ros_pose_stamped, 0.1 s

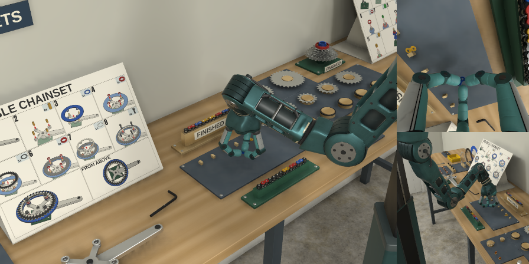R 282 365 30, 0 0 -100, -98 19 0, 11, tips 0 -14 136, 12 7 136, -12 7 136. Base. Camera -808 363 843, 82 9 -56, 9 -100 -3
pose: {position: {x: 0.2821, y: 0.3652, z: 0.0297}, orientation: {x: 0.636, y: -0.772, z: -0.003, w: 0.000}}
gripper: {position: 0.0111}
thumb: {thumb_x: 0.0000, thumb_y: -0.0143, thumb_z: 0.1360}
index: {index_x: 0.0117, index_y: 0.0068, index_z: 0.1358}
middle: {middle_x: -0.0119, middle_y: 0.0069, middle_z: 0.1362}
base: {forward: 0.0000, left: 0.0000, turn_left: 0.000}

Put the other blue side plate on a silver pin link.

pose: {position: {x: 0.2388, y: 0.3332, z: 0.0376}, orientation: {x: 0.785, y: -0.619, z: -0.003, w: 0.001}}
gripper: {position: 0.0074}
thumb: {thumb_x: 0.0000, thumb_y: -0.0128, thumb_z: 0.1351}
index: {index_x: 0.0107, index_y: 0.0058, index_z: 0.1349}
middle: {middle_x: -0.0100, middle_y: 0.0059, middle_z: 0.1352}
base: {forward: -0.0003, left: 0.0000, turn_left: 0.000}
